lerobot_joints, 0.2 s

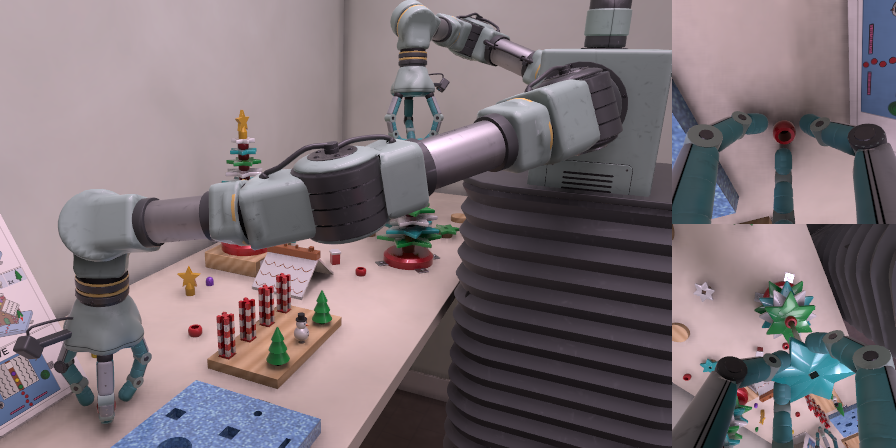R joints 109 38 -89 120 -99 106 111, 377 -115 267, -8 12 -99, -49 86 14, 29, tips 0 -1 143, 29 14 146, -30 15 146. L joints 70 58 -76 46 -120 88 -21, 536 606 18, 10 1 -99, 95 30 10, 35, tips 0 25 146, 22 -13 146, -22 -13 147. Torso joints 330. Base. Camera 5 1040 455, 41 -86 -30, -90 -43 1
{"right_j1.pos": 109.2, "right_j2.pos": 37.7, "right_j3.pos": -88.7, "right_j4.pos": 120.4, "right_j5.pos": -98.7, "right_j6.pos": 105.7, "right_j7.pos": 110.7, "right_grip.pos": 20, "right_thumb_x.pos": 0.0, "right_thumb_y.pos": -1.5, "right_thumb_z.pos": 143.3, "right_index_x.pos": 29.2, "right_index_y.pos": 14.2, "right_index_z.pos": 145.9, "right_middle_x.pos": -29.8, "right_middle_y.pos": 14.6, "right_middle_z.pos": 145.7, "left_j1.pos": 69.9, "left_j2.pos": 58.1, "left_j3.pos": -76.1, "left_j4.pos": 46.0, "left_j5.pos": -120.5, "left_j6.pos": 88.1, "left_j7.pos": -21.3, "left_grip.pos": 25, "left_thumb_x.pos": 0.0, "left_thumb_y.pos": 25.3, "left_thumb_z.pos": 146.3, "left_index_x.pos": 22.4, "left_index_y.pos": -13.0, "left_index_z.pos": 146.4, "left_middle_x.pos": -22.1, "left_middle_y.pos": -13.5, "left_middle_z.pos": 146.9, "t1.pos": 329.8, "forward.pos": 0.0, "left.pos": 0.0, "turn_left.pos": 0.0}

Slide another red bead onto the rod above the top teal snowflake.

{"right_j1.pos": 109.4, "right_j2.pos": 36.6, "right_j3.pos": -89.7, "right_j4.pos": 121.2, "right_j5.pos": -100.5, "right_j6.pos": 105.7, "right_j7.pos": 112.1, "right_grip.pos": 10, "right_thumb_x.pos": 0.0, "right_thumb_y.pos": -0.1, "right_thumb_z.pos": 142.7, "right_index_x.pos": 12.2, "right_index_y.pos": 10.8, "right_index_z.pos": 140.0, "right_middle_x.pos": -11.7, "right_middle_y.pos": 11.6, "right_middle_z.pos": 139.7, "left_j1.pos": 69.9, "left_j2.pos": 58.1, "left_j3.pos": -76.1, "left_j4.pos": 45.9, "left_j5.pos": -120.4, "left_j6.pos": 88.1, "left_j7.pos": -21.4, "left_grip.pos": 25, "left_thumb_x.pos": 0.0, "left_thumb_y.pos": 25.5, "left_thumb_z.pos": 146.4, "left_index_x.pos": 22.2, "left_index_y.pos": -12.8, "left_index_z.pos": 146.3, "left_middle_x.pos": -22.2, "left_middle_y.pos": -13.4, "left_middle_z.pos": 146.9, "t1.pos": 329.8, "forward.pos": 0.0, "left.pos": 0.0, "turn_left.pos": 0.0}
